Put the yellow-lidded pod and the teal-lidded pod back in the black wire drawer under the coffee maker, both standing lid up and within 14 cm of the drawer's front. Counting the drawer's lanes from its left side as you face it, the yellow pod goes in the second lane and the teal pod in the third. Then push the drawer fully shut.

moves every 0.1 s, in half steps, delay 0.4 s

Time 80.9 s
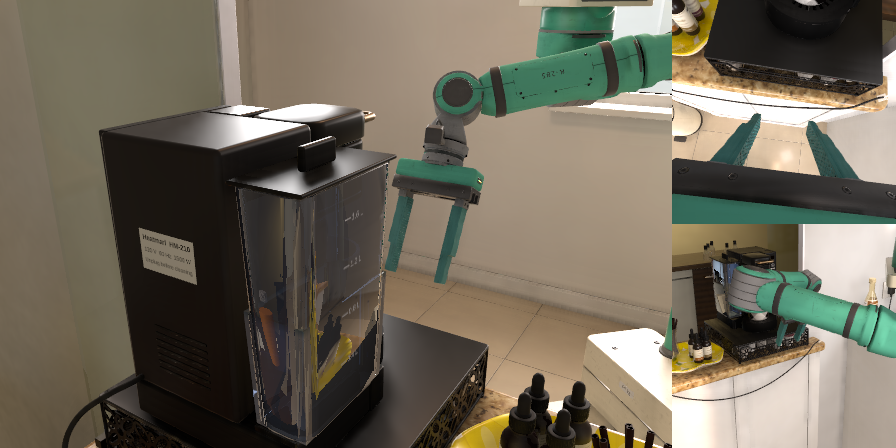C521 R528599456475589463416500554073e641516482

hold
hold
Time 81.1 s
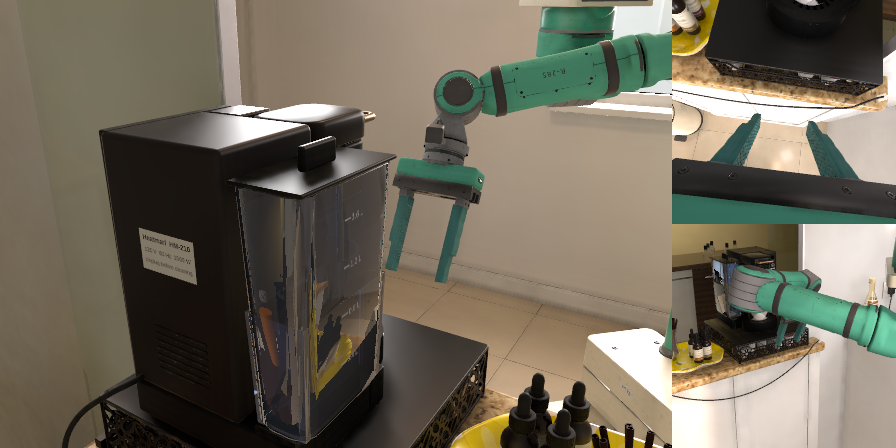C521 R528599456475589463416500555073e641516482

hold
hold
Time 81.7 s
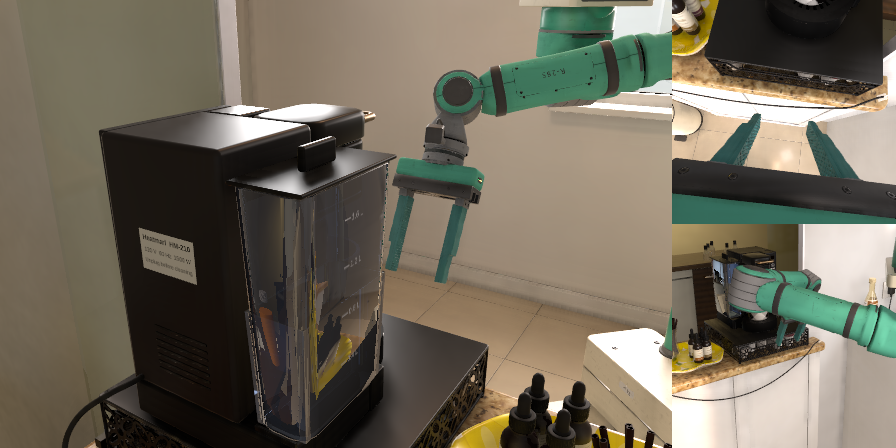C521 R528599456475589463416500555073e640516482

hold
hold
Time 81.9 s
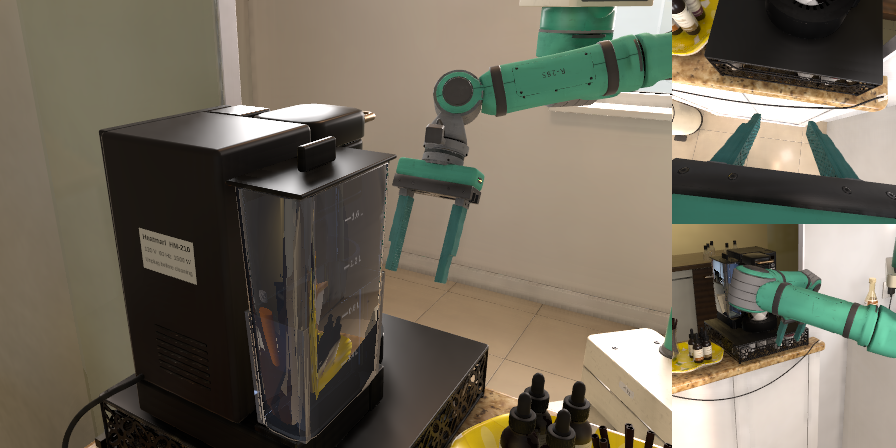C521 R528599456475589463416500555073e640516482

done
